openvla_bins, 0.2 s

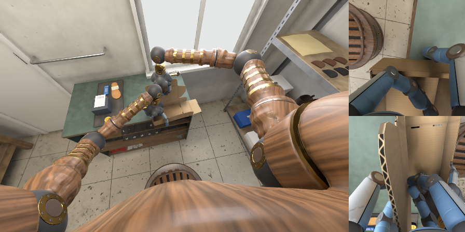R -80 -169 856, 0 50 87, -54 73 -42, 13, tips 0 -18 178, 14 0 178, 1 15 177, -14 -3 177. L -154 10 927, -15 54 83, -90 -42 11, 152, tips 0 57 180, -26 2 114, 10 -114 175, -39 -19 178. Base. Camera 841, 0 -50 -87

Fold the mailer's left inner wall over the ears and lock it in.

136 117 114 128 128 128 61 128 118 128 141 128 128 128 143 128 117 129 129 128 128 128 128 128 128 197 128 128 128 128 125 128 128 128 128 128 128 128 128 128 128
